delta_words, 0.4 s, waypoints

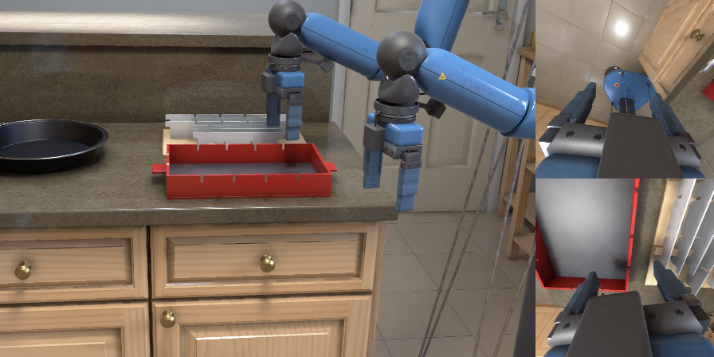R 45 421 1437, 0 100 0, -37 0 93, 94. L 210 421 1083, 0 100 0, -37 0 93, 94. Base. Camera 507, 1 35 94, 100 -3 0

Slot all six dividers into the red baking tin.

R left 31 down 2 away 81 cw 7 close 51 L away 1 B500500500
